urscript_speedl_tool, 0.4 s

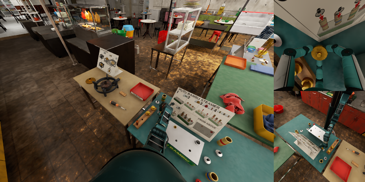R 257 816 479, 6 99 12, -15 13 -98, 42, tips 0 -30 152, 26 15 152, -25 14 152. Base. Camera 843, 0 72 69, 100 0 0

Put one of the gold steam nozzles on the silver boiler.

speedl(in_tool([0.015, 0.001, -0.135, 0.05, 0.09, -0.02]), a=5)
rq_move(208)
set_thumb([0.000, 0.000, 0.000])
set_index([0.000, 0.000, 0.000])
set_middle([0.000, 0.000, 0.000])
set_base([0.000, 0.000, 0.000])
